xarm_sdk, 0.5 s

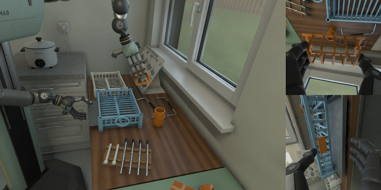R 270 192 55, 75 48 -44, -36 -25 -90, 78, tips 0 -49 145, 23 47 147, 0 47 147, -23 47 147. L 540 280 326, 42 8 -90, -46 88 -13, 111, tips 0 66 146, 23 -64 147, 0 -62 147, -23 -64 147. Base. Camera 825 -588 689, -24 84 -49, 95 31 8
right.set_servo_cartesian([269.9, 191.9, 55.3, -116.2, -0.7, -57.0])
right.set_gripper_position(525)
right.move_thumb(0.0, -48.6, 145.5)
right.move_index(23.0, 47.3, 146.7)
right.move_middle(0.0, 47.0, 146.8)
right.move_ring(-23.0, 47.3, 146.9)
left.set_servo_cartesian([539.9, 279.6, 326.1, -171.8, 24.1, -149.3])
left.set_gripper_position(749)
left.move_thumb(0.0, 66.4, 145.6)
left.move_index(23.0, -63.7, 146.9)
left.move_middle(0.0, -62.4, 146.9)
left.move_ring(-23.0, -63.6, 146.8)
base.move(0.0, 0.0, 0.0)

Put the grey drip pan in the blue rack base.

right.set_servo_cartesian([269.2, 194.9, 61.9, -113.5, -0.6, -57.0])
right.set_gripper_position(576)
right.move_thumb(0.0, -51.5, 145.5)
right.move_index(23.0, 51.3, 146.8)
right.move_middle(0.0, 50.8, 146.8)
right.move_ring(-23.0, 51.3, 146.9)
left.set_servo_cartesian([539.9, 279.5, 326.3, -171.8, 24.1, -149.3])
left.set_gripper_position(650)
left.move_thumb(0.0, 48.3, 148.5)
left.move_index(23.0, -54.4, 148.8)
left.move_middle(0.0, -52.2, 148.8)
left.move_ring(-23.0, -52.9, 148.8)
base.move(-0.1, 0.0, 0.0)
